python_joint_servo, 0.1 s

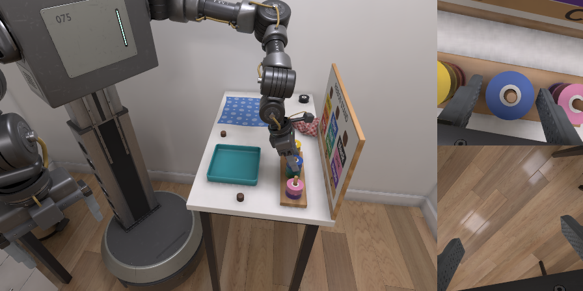R joints 111 44 -114 113 -76 10 157, 484 -315 1048, 0 0 -100, 0 100 0, 110. L joints 80 31 -108 87 -64 -32 -6, 610 302 865, 37 21 -91, 50 -87 0, 62. Torso joints 807. Base. Camera 878 -301 1451, -55 54 -63, 73 68 -6
right.servo_j([1.931, 0.767, -1.986, 1.974, -1.324, 0.174, 2.747])
right.gripper.move(0.110)
left.servo_j([1.403, 0.545, -1.885, 1.516, -1.119, -0.554, -0.097])
left.gripper.move(0.062)
torso.move(0.807)
base.move(0.000, 0.000, 0.000)

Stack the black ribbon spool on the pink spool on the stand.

right.servo_j([1.931, 0.767, -1.986, 1.976, -1.324, 0.174, 2.747])
left.servo_j([1.443, 0.557, -1.866, 1.559, -1.178, -0.538, -0.061])
